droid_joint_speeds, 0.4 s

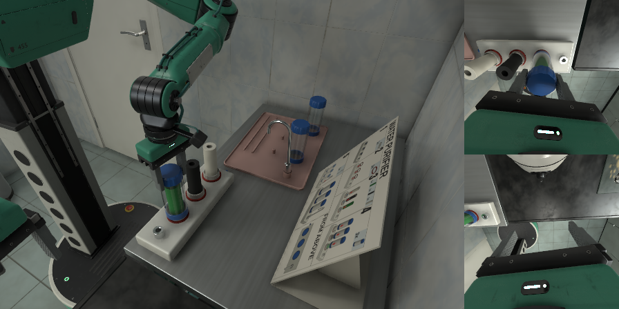R joints 32 73 -42 115 -107 88 -145, 466 -434 1064, 0 0 -100, 0 -100 0, 110. L joints 68 5 -95 89 69 -83 70, 484 -100 979, -1 1 -100, -28 -96 0, 58. Torso joints 834. Base. Camera 798 -483 1429, -30 72 -63, 93 38 -1

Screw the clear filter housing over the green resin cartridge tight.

[0.01, -0.01, 0.00, 0.00, 0.00, 0.01, 0.00, 0.00, 0.18, -0.01, -0.21, 0.01, 0.16, 0.20, -2.02, 0.56, -0.001, 0.000, 0.000, 0.000]
